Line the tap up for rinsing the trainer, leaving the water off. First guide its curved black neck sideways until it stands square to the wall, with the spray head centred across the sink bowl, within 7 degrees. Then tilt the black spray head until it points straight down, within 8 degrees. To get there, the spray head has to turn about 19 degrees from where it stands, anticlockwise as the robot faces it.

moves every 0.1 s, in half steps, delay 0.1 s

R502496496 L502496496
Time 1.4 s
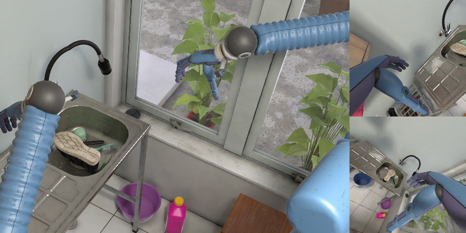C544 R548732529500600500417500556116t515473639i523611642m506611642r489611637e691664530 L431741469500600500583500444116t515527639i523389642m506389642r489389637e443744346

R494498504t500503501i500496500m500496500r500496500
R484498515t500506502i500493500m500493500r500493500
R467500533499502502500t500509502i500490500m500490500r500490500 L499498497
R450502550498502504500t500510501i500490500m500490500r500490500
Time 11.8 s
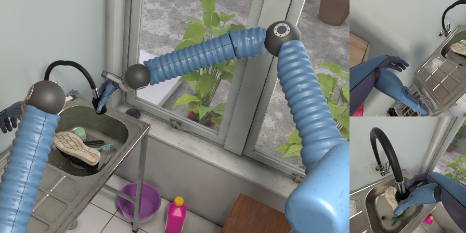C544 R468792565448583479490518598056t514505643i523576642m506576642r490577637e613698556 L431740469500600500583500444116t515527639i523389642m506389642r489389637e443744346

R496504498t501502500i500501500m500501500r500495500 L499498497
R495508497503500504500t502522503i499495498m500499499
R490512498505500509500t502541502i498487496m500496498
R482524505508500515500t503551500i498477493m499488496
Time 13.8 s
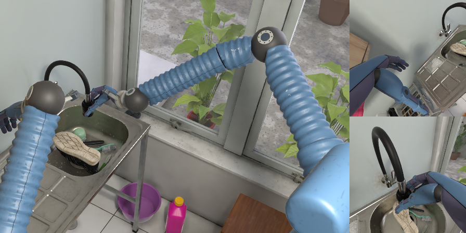C544 R457802570426567492488500599047t512512647i523574642m505575642r490571638e604704555 L431741469500600500583500444116t515527639i523389642m506389642r489389637e443744346

Ri500501500m500501500
Rt500499498i500503500m500503500r500504500
Rt501495498i500506500m500507500r500506500
R500496500t502481496i500509500m500509500r500509500
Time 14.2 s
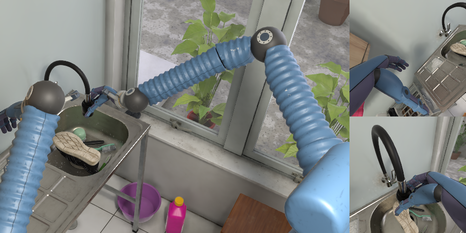C544 R457803570426567491488500599058t511505644i523578642m506579642r490575638e604704555 L431740469500600500583500444116t515527639i523389642m506389642r489389637e443744346

Rt504481496i500511500m500511500r500510500
Rt504487498i500509500r500511500
Rt502494500r500509500
R502494496t500493500i500504500m500503500r500507500
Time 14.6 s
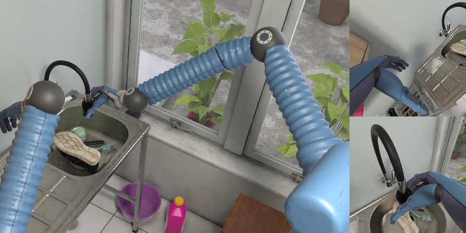C544 R456803570426567491488500599087t516487641i523589642m506589642r490588638e604704555 L431741469500600500583500444116t515527639i523389642m506389642r489389637e443744346

R508490497t499492500i500506500m500506500r500508500
R513484500t499490498i500509500m500509500r500509500
R526472501t500491497i500510500m500510500r500510500
R541460502i500511500m500511500r500510500
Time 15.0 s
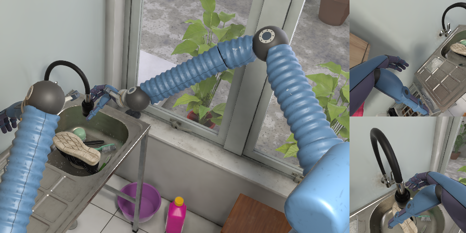C544 R459800570426567491488500599107t515476640i523599642m506599642r490599638e607702556 L431741469500600500583500444116t515527639i523389642m506389642r489389637e443744346

R556448504t500496499i500511500m500511500r500511500
R562440505i500509500m500509500r500509500
R564438505
R560442504
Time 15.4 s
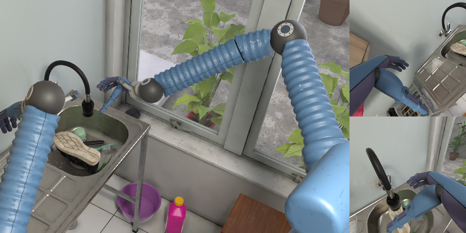C544 R472789572426566491488500599116t515473639i523611642m506611642r490611638e622695557 L431740469500600500583500444116t515527639i523389642m506389642r489389637e443744346

R547456502
R530468501
R516482499
R505490498
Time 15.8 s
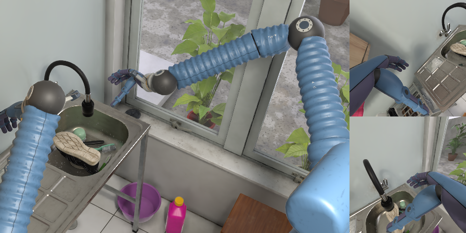C544 R480782573426567491488500599116t515473639i523611642m506611642r490611638e631691556 L431741469500600500583500444116t515527639i523389642m506389642r489389637e443744346

hold
hold
hold
hold
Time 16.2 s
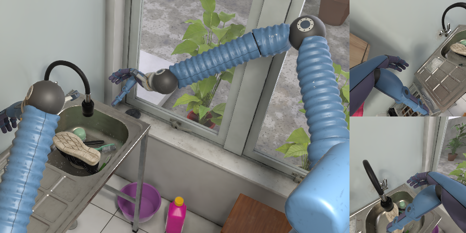C544 R480782573426567491488500599116t515473639i523611642m506611642r490611638e631691556 L431741470500600500583500444116t515527639i523389642m506389642r489389637e443744346

hold
hold
hold
hold
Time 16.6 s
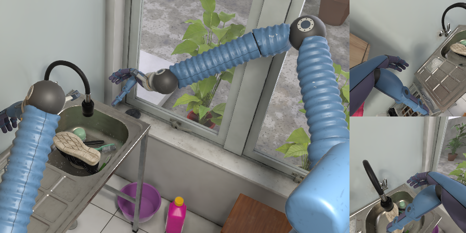C544 R480782573426567491488500599116t515473639i523611642m506611642r490611638e631691556 L431741470500600500583500444116t515527639i523389642m506389642r489389637e443744346

hold
hold
hold
hold
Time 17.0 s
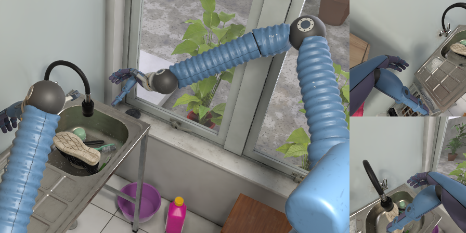C544 R480782573426567491488500599116t515473639i523611642m506611642r490611638e631691556 L431741470500600500583500444116t515527639i523389642m506389642r489389637e443744346

done
